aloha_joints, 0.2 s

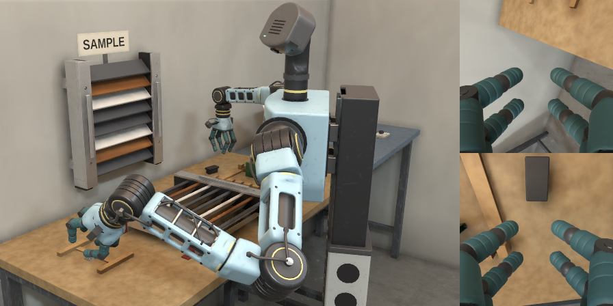R joints 55 84 -62 57 91 -83 5, 374 -677 94, 0 0 -100, 83 -56 1, 31, tips 19 -25 132, 19 22 132, -19 22 132, -19 -22 132. L joints -17 48 38 119 82 -76 -5, 457 384 191, 64 -40 -65, -71 -1 -70, 26, tips 19 21 131, 19 -21 131, -19 -21 131, -19 21 131. Torso joints 700. Base. Camera -21 1311 694, 17 -94 -29, -98 -18 1
[-0.298, 0.838, 0.656, 2.084, 1.435, -1.321, -0.092, 0.23, 0.019, 0.021, 0.131, 0.019, -0.021, 0.131, -0.019, -0.021, 0.131, -0.019, 0.021, 0.131, 0.968, 1.472, -1.074, 0.988, 1.581, -1.447, 0.092, 0.28, 0.019, -0.025, 0.132, 0.019, 0.022, 0.132, -0.019, 0.022, 0.132, -0.019, -0.022, 0.132, 0.700, 0.000, 0.000, 0.000]

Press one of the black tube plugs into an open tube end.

[-0.297, 0.839, 0.655, 2.083, 1.435, -1.320, -0.091, 0.23, 0.019, 0.021, 0.132, 0.019, -0.021, 0.131, -0.019, -0.021, 0.131, -0.019, 0.021, 0.131, 1.006, 1.443, -1.047, 1.103, 1.529, -1.509, 0.252, 0.42, 0.019, -0.031, 0.131, 0.019, 0.031, 0.131, -0.019, 0.032, 0.131, -0.019, -0.032, 0.131, 0.700, 0.000, 0.000, 0.000]
